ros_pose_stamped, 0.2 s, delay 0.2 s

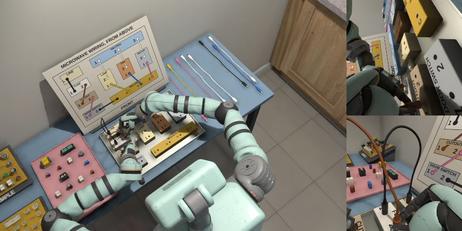R 559 -3 60, -35 54 -77, 82 57 3, 1, tips 13 30 104, 13 49 106, 6 38 54. L 490 47 61, 53 36 -77, -59 81 -2, 0, tips 13 -31 104, 13 -51 105, 6 -37 53. Base. Camera -75 102 1289, 42 -23 -88, -57 -82 -6
right_pose: {position: {x: 0.5593, y: -0.0028, z: 0.0599}, orientation: {x: -0.429, y: -0.836, z: -0.170, w: 0.296}}
right_gripper: {position: 0.0014}
right_thumb: {thumb_x: 0.0131, thumb_y: 0.0295, thumb_z: 0.1043}
right_index: {index_x: 0.0132, index_y: 0.0490, index_z: 0.1055}
right_middle: {middle_x: 0.0059, middle_y: 0.0381, middle_z: 0.0537}
left_pose: {position: {x: 0.4902, y: 0.0467, z: 0.0613}, orientation: {x: -0.294, y: 0.893, z: 0.095, w: 0.328}}
left_gripper: {position: 0.0001}
left_thumb: {thumb_x: 0.0129, thumb_y: -0.0313, thumb_z: 0.1043}
left_index: {index_x: 0.0133, index_y: -0.0507, index_z: 0.1050}
left_middle: {middle_x: 0.0056, middle_y: -0.0373, middle_z: 0.0530}
base: {forward: 0.0000, left: 0.0000, turn_left: 0.000}

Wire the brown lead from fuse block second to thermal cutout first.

right_pose: {position: {x: 0.5594, y: -0.0031, z: 0.0557}, orientation: {x: -0.430, y: -0.836, z: -0.169, w: 0.296}}
right_gripper: {position: 0.0002}
right_thumb: {thumb_x: 0.0138, thumb_y: 0.0439, thumb_z: 0.0989}
right_index: {index_x: 0.0154, index_y: 0.0344, index_z: 0.1002}
right_middle: {middle_x: 0.0049, middle_y: 0.0381, middle_z: 0.0527}
left_pose: {position: {x: 0.4908, y: 0.0475, z: 0.0571}, orientation: {x: -0.294, y: 0.893, z: 0.096, w: 0.327}}
left_gripper: {position: 0.0000}
left_thumb: {thumb_x: 0.0148, thumb_y: -0.0414, thumb_z: 0.1011}
left_index: {index_x: 0.0150, index_y: -0.0403, index_z: 0.1017}
left_middle: {middle_x: 0.0055, middle_y: -0.0373, middle_z: 0.0536}
